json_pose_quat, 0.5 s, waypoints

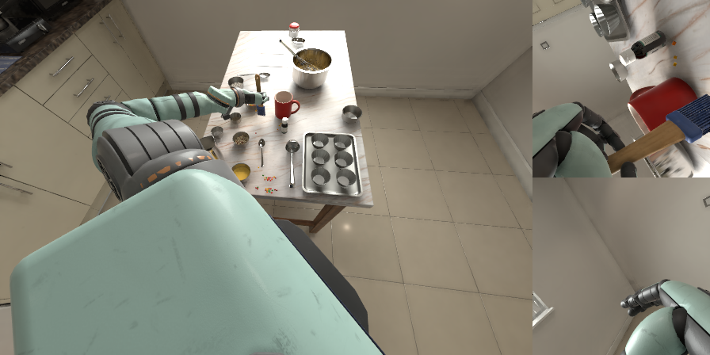R 495 54 1396, 50 83 -25, 84 -53 -8, 81, tips 13 -10 103, 18 89 104, 3 90 105. L 415 571 941, 73 57 -37, -60 80 5, 6, tips 15 -26 91, 15 -50 91, 5 -37 54. Head 52 60. Camera 65 54 1416, 25 39 -89, 78 -62 -5
{"right": {"position": [0.495, 0.054, 1.396], "rotation": [0.322, -0.704, -0.363, -0.519], "gripper": 0.081, "thumb": [0.013, -0.010, 0.103], "index": [0.018, 0.089, 0.104], "middle": [0.003, 0.090, 0.105]}, "left": {"position": [0.415, 0.571, 0.941], "rotation": [0.526, -0.249, 0.790, 0.194], "gripper": 0.006, "thumb": [0.015, -0.026, 0.091], "index": [0.015, -0.050, 0.091], "middle": [0.005, -0.037, 0.054]}, "head": [0.900, 1.052]}

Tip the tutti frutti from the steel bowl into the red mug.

{"left": {"position": [0.442, 0.614, 0.916], "rotation": [0.528, -0.228, 0.797, 0.182], "gripper": 0.000, "thumb": [0.016, -0.030, 0.089], "index": [0.016, -0.046, 0.089]}, "head": [0.899, 1.050]}
